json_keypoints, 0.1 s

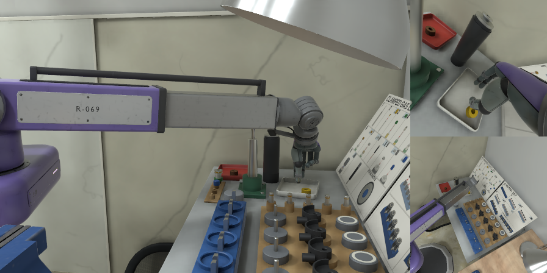R 788 260 40, 0 0 -100, 36 93 0, 31, tips 15 25 122, 24 70 123, 6 71 123, -9 31 78, -19 32 70. Camera 409 -803 392, 10 97 -21, 99 -10 -1
{"arm": {"points": [788.0, 260.1, 159.8, 778.7, 236.3, 39.9, 796.9, 283.4, 39.8], "thumb": [15.4, 24.8, 121.8], "index": [23.6, 69.9, 123.2], "middle": [6.2, 70.8, 122.6], "ring": [-8.8, 31.3, 77.9], "little": [-18.5, 32.2, 70.2]}}

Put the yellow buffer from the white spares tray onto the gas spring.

{"arm": {"points": [790.8, 250.9, 163.4, 784.6, 226.2, 43.5, 796.4, 274.8, 43.3], "thumb": [15.3, 25.0, 122.0], "index": [23.6, 69.9, 122.2], "middle": [6.2, 70.9, 123.1], "ring": [-7.8, 31.3, 77.9], "little": [-18.1, 32.4, 70.6]}}
